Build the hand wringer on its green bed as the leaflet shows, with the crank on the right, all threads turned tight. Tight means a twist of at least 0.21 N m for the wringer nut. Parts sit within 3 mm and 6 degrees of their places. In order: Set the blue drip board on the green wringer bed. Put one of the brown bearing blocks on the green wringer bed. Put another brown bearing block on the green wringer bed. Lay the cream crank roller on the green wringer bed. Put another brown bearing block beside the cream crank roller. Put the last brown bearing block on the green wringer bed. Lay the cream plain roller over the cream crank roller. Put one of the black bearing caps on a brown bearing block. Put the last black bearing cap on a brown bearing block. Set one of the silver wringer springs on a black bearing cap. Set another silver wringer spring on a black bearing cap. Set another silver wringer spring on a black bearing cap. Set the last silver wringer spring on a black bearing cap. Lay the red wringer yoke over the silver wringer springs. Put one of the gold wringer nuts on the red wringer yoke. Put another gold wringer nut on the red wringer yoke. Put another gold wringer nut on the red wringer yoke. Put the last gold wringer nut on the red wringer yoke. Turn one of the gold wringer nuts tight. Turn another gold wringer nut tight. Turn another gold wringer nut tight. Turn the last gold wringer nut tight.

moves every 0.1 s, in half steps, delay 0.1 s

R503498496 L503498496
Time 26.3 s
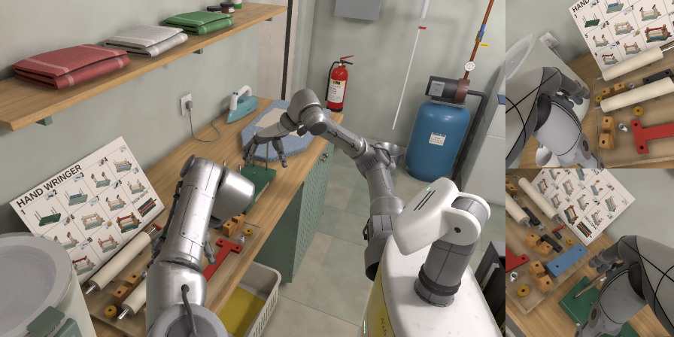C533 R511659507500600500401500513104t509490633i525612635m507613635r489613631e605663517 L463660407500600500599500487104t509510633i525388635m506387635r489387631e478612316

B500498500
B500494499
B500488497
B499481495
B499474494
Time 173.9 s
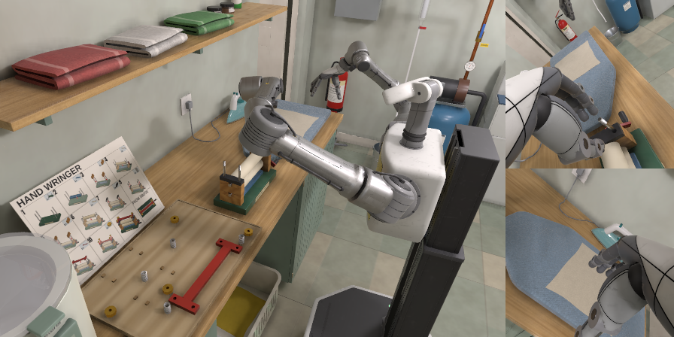C533 R585659657500600500406500535104t509490633i525612635m507613635r489613631e678663646 L512662573500600501461501408035t514475634i526424636m507424635r489455568e507609465

L441474409500490500500e496500423
L440484407500490500500r500501501e498506422
L440494407499488498500t500499500e499510424
L438500408499488498500e501514425
L437506406500488500500e503516428
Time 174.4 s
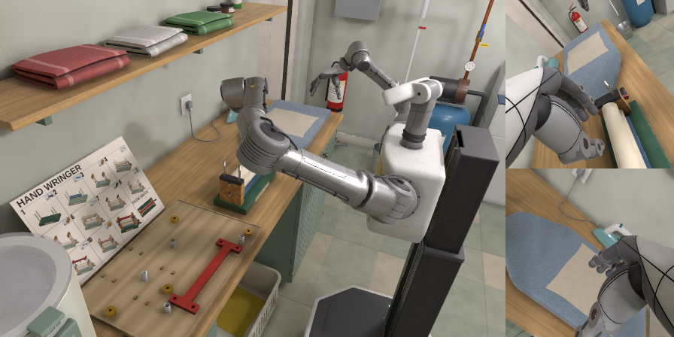C533 R585659657500600500406500535104t509490633i525612635m507613635r489613631e678663646 L496657550501600502471502404035t514475634i526424636m507424635r489457571e506608443

L437510406500488500500e506518429
L440514407500488500500e508518433
L441516409500486500500e508520437
L441520409500486500500e510522441
L439522410500486500500e511522444
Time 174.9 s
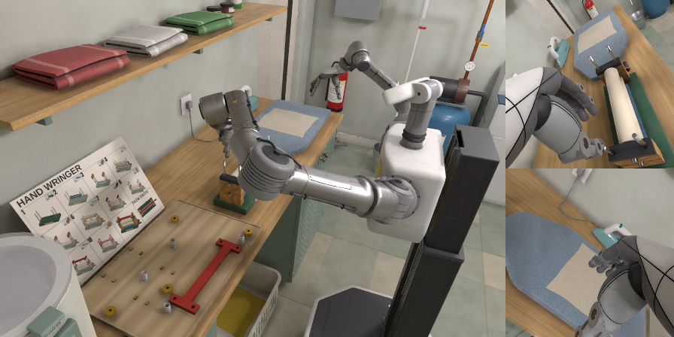C533 R585659657500600500406500535104t509490633i525612635m507613635r489613631e678663645 L479660527501600503482503402034t514475634i526424636m507424635r489457571e508613424

L441526409500488500500e512522449
L441528409501488502500e512522453
L442530411501486502500e511524456
L442532411500486500500e509526461
L443536413500488500500e507526467
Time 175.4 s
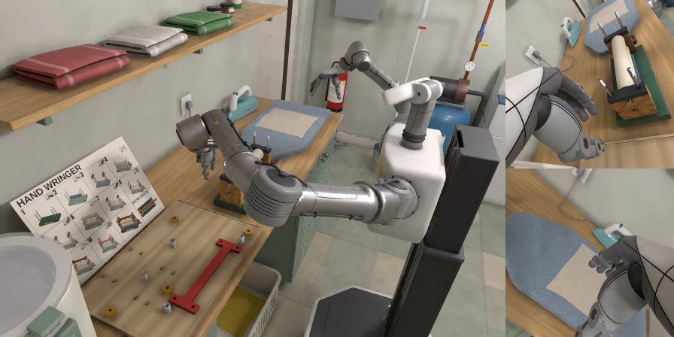C533 R585659657500600500406500535104t509490633i525612635m507613635r489613631e678663646 L463668505500600504494504400034t514475634i526424636m507424635r489457571e511618409

L444542414500488500500e507526471
L445544416500488500500e507528474
L445548416501488502500e504528478
L447554420501488502500e501530481
L451560424501488502500e497534486
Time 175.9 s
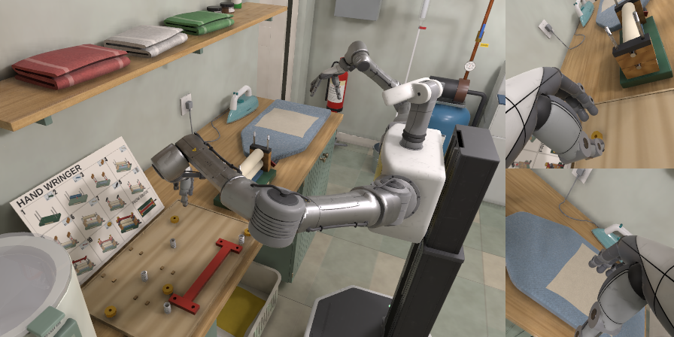C533 R584659657500600500406500535104t509490633i525612635m507613635r489613631e678663646 L448680483500600505505505400034t514475634i526424636m507424635r489457571e513625401

L456568433500490500500e496532493
L464572444500492500500
L477562465501494502500
L491546482499496503500
L499524494
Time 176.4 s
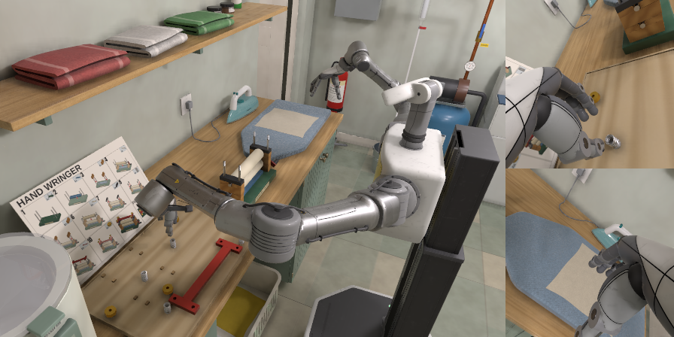C533 R584659657500600500406500535104t509490633i525612635m507613635r489613631e678663646 L438697470500600506512506401034t514475634i526424636m507424635r489457571e512633398

hold
hold
hold
L504516498500498500500t500498500i500502500m500502500
L504536500500496500500t500496499i500503499
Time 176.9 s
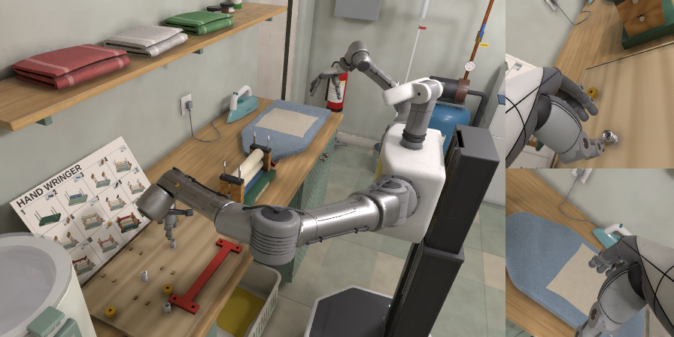C533 R584659657500600500406500535104t509490633i525612635m507613635r489613631e678663645 L438699470499600505512505401034t514474634i526424636m507424635r489457571e512635398

L503552501t501491498i500505499m500504499r500499498
L500556500t500499500i500501500m500501500r500500501
L501550497t500502501r500500501e490522507
L503534496e492514506
L504516498i500499500e494508505
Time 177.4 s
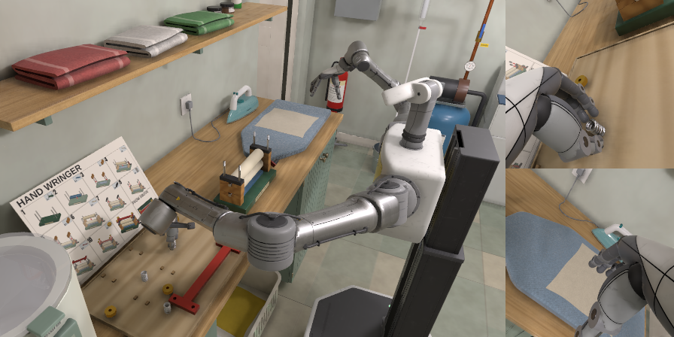C533 R584659657500600500406500535104t509490633i525612635m507613635r489613631e678663645 L438712470499600505514505401028t515471634i526427635m507426635r489457571e511640398

Le496504505
L502498499
hold
Lt500498500i500501500m500502500
Lt501494500i500505500m500505500
Lm500505500
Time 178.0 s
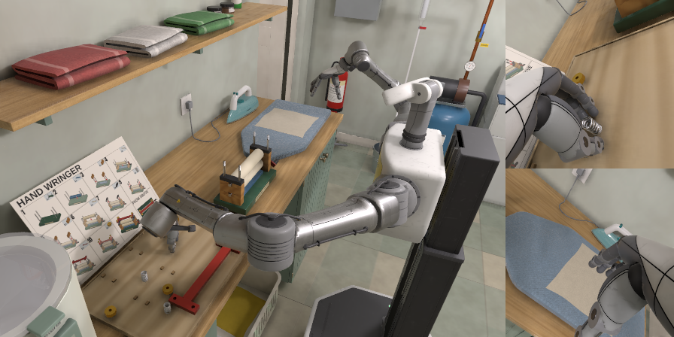C533 R584659657500600500406500535104t509490633i525612635m507613635r489613631e678663645 L438713470499600505514505401029t515472634i526426635m507427635r489457571e511640398

Lt501495500i500505500m500505500
Lt501495500i500505500m500505500
Lt501496500i500505500m500505500
Lt501496500i500505500m500505500
Lt501495500i500505500m500505500
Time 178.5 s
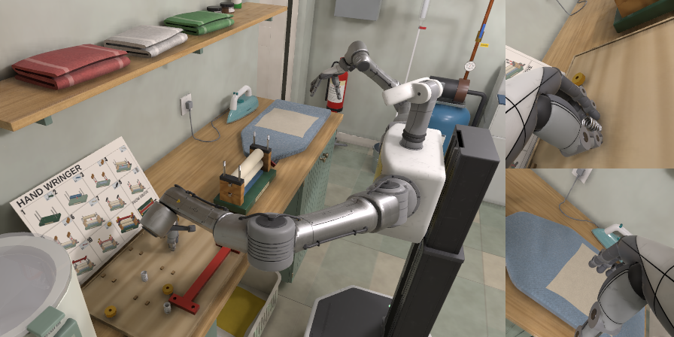C533 R584659657500600500406500535104t509490633i525612635m507613635r489613631e678663645 L438713470499600505514505401013t516464634i526434635m507435635r489457571e511640398

Lt500497499i500502499m500501499
Lt501491497i499504498m500503498r500500498
Lt501485494i498506497m500506496r500500497
Lt501484495i498507498r500500497
L502496499t501485495i498508497m499507497r500500497
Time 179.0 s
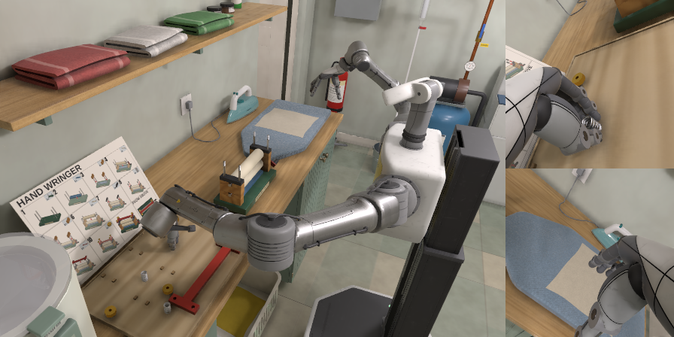C533 R584659657500600500406500535104t509490633i525612635m507613635r489613631e678663645 L438713470499600505514505401009t517462634i526436635m507437635r489457570e511640398

L502482499t501486495r500500497
L502464499t501486495r500500497
L505440506500496500500t501486495r500500497
L512422514500492500500t501486496r500499497
L522410529500488500500t501486496r500499497e512450498
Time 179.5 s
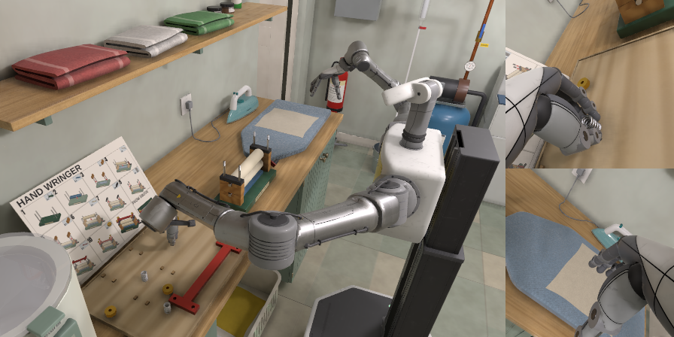C533 R584659657500600500406500535104t509490633i525612635m507613635r489613631e678663645 L439707470499600505515505401008t517461634i525436635m506438635r489456565e512638398

L529410543500486500500t500486496r500499497e514444502
L540416558500484500500t500486495
L543426565500484500500t500486495r500499498
L548432570502482499500t500486495
L548438574502482499500t500486495r499498499
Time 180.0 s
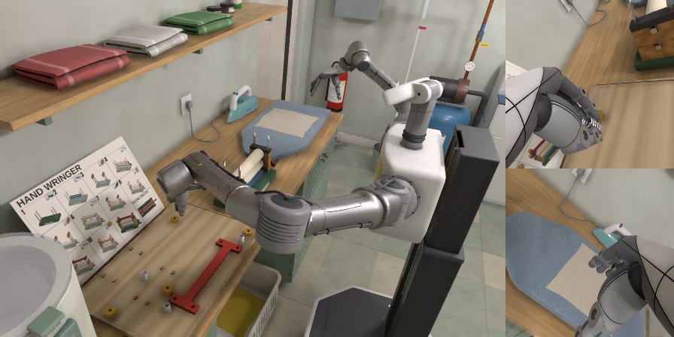C533 R585659657500600500406500535104t509490633i525612635m507613635r489613631e678663646 L446685482498600505528505404008t517461634i525436635m506438635r489455561e516625397

L551442575500482500500t500486495e501456524
L553448579500482500500t500486495e500454530
L553450580502482499500t500486495m500505498e496458536
L556454581502482499500t500486495e494462539
L556458581500482500500t500486495e492464545
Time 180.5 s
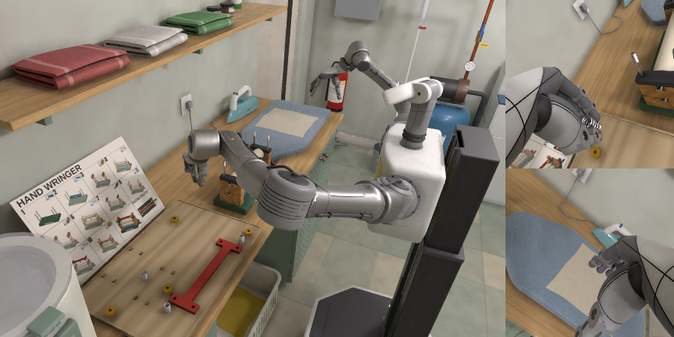C533 R585659657500600500406500535104t509490633i525612635m507613635r489613631e678663645 L459671503498600504543505410008t517461634i525436635m506438635r488453560e517613403

L557464583500484500500t499486496e488466551
L554472582502486499500t499486496e487470557
L552480577503488501500t499486495
L538496555503490501500t499486495
L523510531t499486495
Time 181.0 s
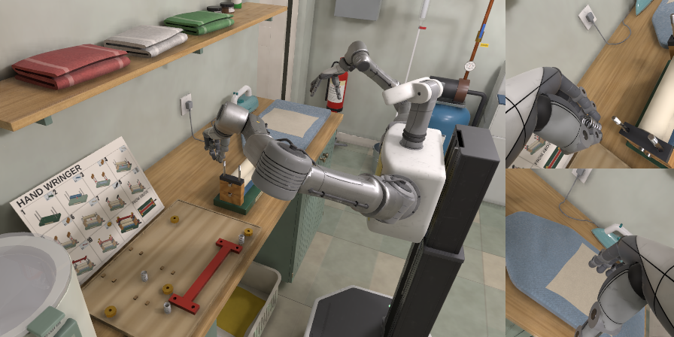C533 R585659657500600500406500535104t509490633i525612635m507613635r489613631e678663645 L473663524497600504555505417008t517461634i525436635m506438635r488453560e515605415

L510510511t499486495
L504504500500500500500t499486495
Lt499486495
Lt499486495
L502498499502500499500t498486495
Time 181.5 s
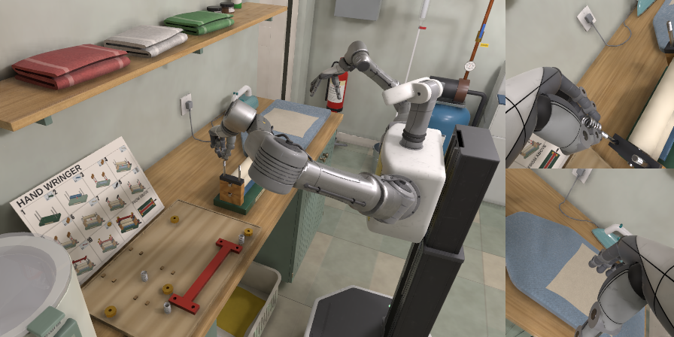C533 R584659657500600500406500535104t509490633i525612635m507613635r489613631e678663646 L476664528497600504557505418008t517461634i525436635m506438635r488453560e514605419

L500500496502500495500t498486495
L499504494503500492500t498486495
L501506493503500494500t498486495
L501508493503500496500t498486495
L500508496t498486495
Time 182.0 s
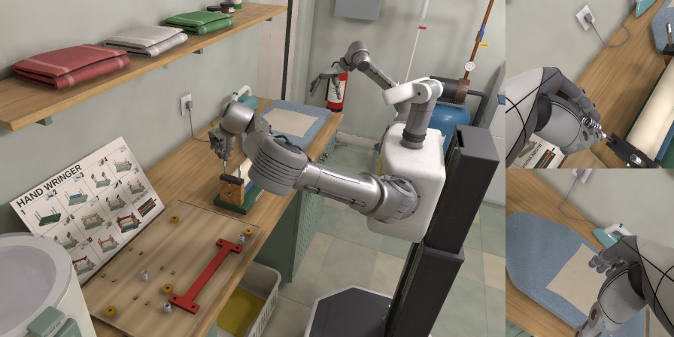C533 R585659657500600500406500535104t509490633i525612635m507613635r489613631e678663646 L476665528501600506557504418008t517461634i525436635m506438635r488453560e513605418

L501510497t498486495
L502510499t498486495
L501510497t498486495
L501508497t497486495
L503508496t497486495
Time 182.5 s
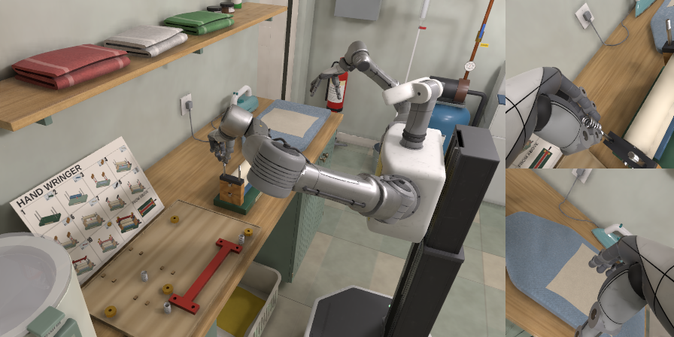C533 R585659657500600500406500535104t509490633i525612635m507613635r489613631e678663645 L476668528502600506557504418008t517461634i525436635m506438635r488453560e513607418

L503510496t497486495
L501510497t497486495
L501508497t497486495
L501508497t497486495
L503508496t497486495
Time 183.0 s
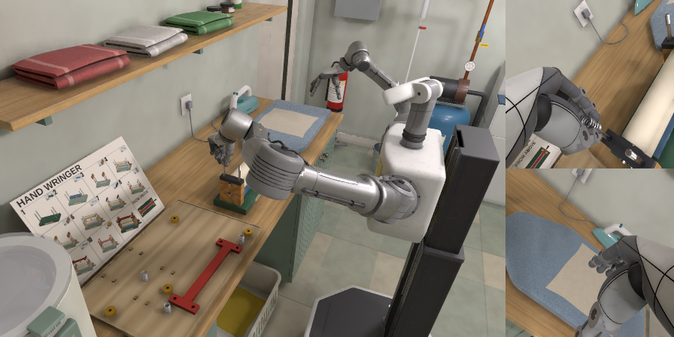C533 R585659657500600500406500535104t509490633i525612635m507613635r489613631e678663645 L476671528502600506557504418008t517461634i525436635m506438635r488453560e512608418

L503508496t497486495
L501504497t497486495
Lt497486495
Lt496486495
Lt496486495
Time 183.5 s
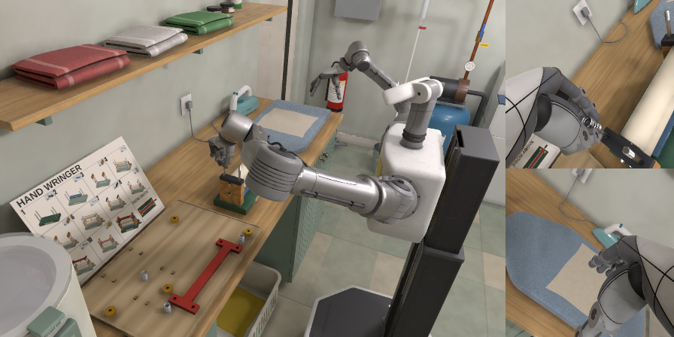C533 R585659657500600500406500535104t509490633i525612635m507613635r489613631e678663645 L476672528502600506557504418008t517461634i525436635m506438635r488453560e511609418

L501500497t496486495
L501512497t496486495e498500505
L503524496t496486495
L504536498t496486495
L501540497t496486495
L501534497t496486495
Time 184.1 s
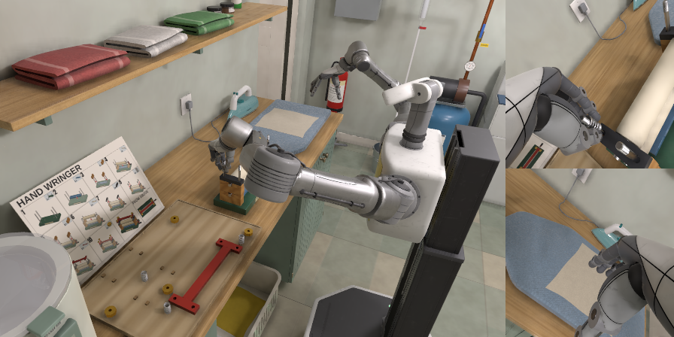C533 R585659657500600500406500535104t509490633i525612635m507613635r489613631e678663646 L476678528502600506557504418008t517461634i525436635m506438635r488453560e511611418

L501522497t496486495
Lt495486495
Lt495486495
Lt495486495
Lt495486495
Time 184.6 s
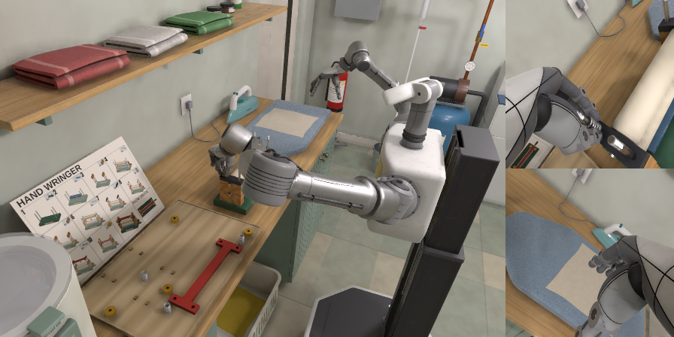C533 R585659657500600500406500535104t509490633i525612635m507613635r489613631e678663646 L476682528502600506557504418008t517461634i525436635m506438635r488453560e509614418

L503500496t496489496i499506498m500503499
Lt499496499i500502500m500501500
Lt500501500i500499500m500499500
L501500497
L501496497t500501500m500499500
L501480497t500501500i500499500m500499500
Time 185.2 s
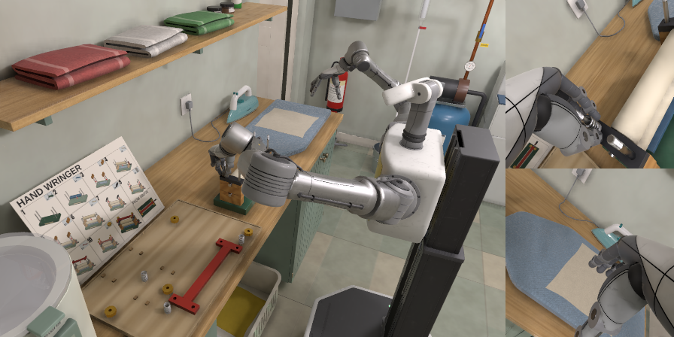C533 R585659657500600500406500535104t509490633i525612635m507613635r489613631e678663646 L476682528502600506557504418011t516463634i526435635m506437635r488453560e509614418

L501460497t500503500i500497500m500497500
L502430499t499508500i500492500m500492500r500501503
L499412494500500500500t499508500i500492500m500491500r501503507e522456500
L483428464i500495500r501503507e526468480
L466458430500502500500m501497500r500502507e525492457
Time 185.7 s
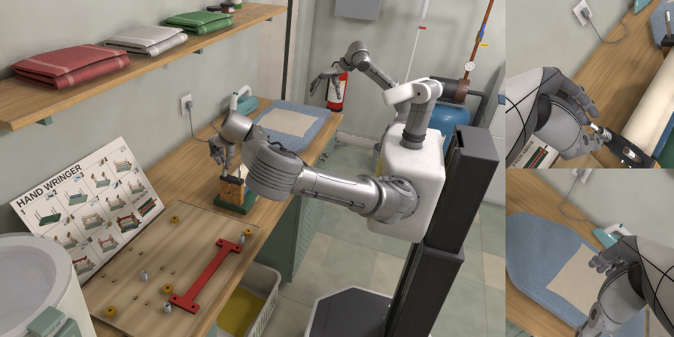C533 R585659657500600500406500535104t509490633i525612635m507613635r489613631e678663645 L476670528502600506557504418025t515470634i526428635m506429635r489455563e512608418

L452488408500506500500e522512443
L448502401498506501500r500500503
L449510403498506501500
L450514404499506503500r500500501
L448516405499506503500r500500501
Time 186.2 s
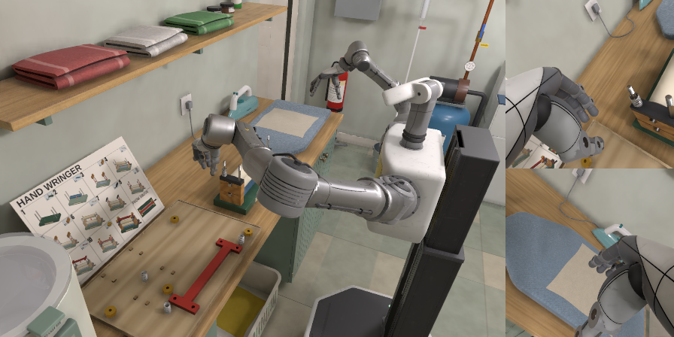C533 R584659657500600500406500535104t509490633i525612635m507613635r489613631e678663646 L464666507502600506554504416030t515472634i526426635m507426635r489457570e518610404

L450518404498506501500e514522466
L450520404498506501500e512520471
L450522404499506503500e509522475
L451524406499506503500e505524479
L451526406499506503500
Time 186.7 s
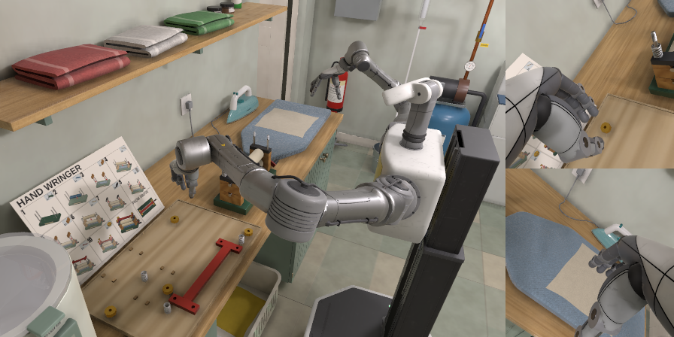C533 R585659657500600500406500535104t509490633i525612635m507613635r489613631e678663646 L450671483500600506549505413030t515472634i526426635m507426635r489457571e522616394

L451528406498506501500
L451530406498506501500
L453534410499506503500
L453538410499506503500e486526503
L454542411499506503500e482524509
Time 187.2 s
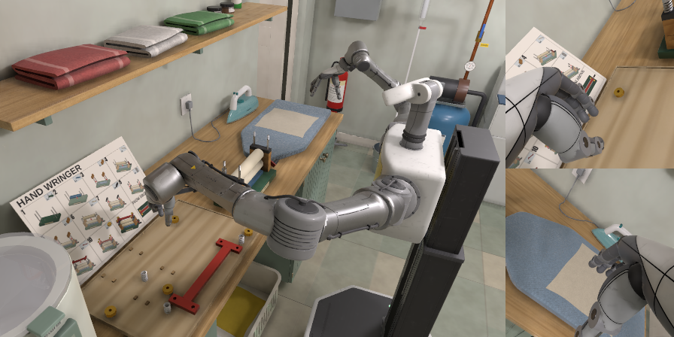C533 R584659657500600500406500535104t509490633i525612635m507613635r489613631e678663646 L437679459499600505544505410030t515472634i526426635m507426635r489457571e522624390

L455546415498506501500
L460556424498506501500
L466562434
L479556457499502503500
L491542478
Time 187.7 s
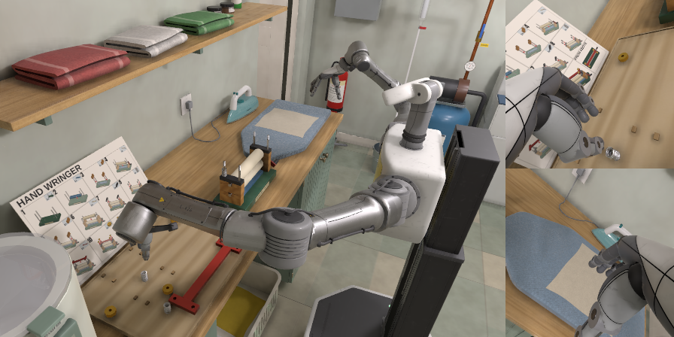C533 R584659657500600500406500535104t509490633i525612635m507613635r489613631e678663646 L425693439499600505539505408030t515472634i526426635m507426635r489457571e517632393

L498522492
hold
L503498501
hold
hold
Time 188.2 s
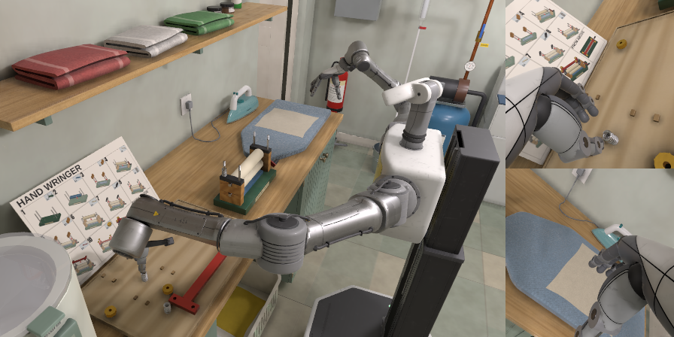C533 R584659657500600500406500535104t509490633i525612635m507613635r489613631e678663646 L424699436498600505539505408030t515472634i526426635m507426635r489457571e516636393

hold
hold
L503498501
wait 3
L504516498
L505536497
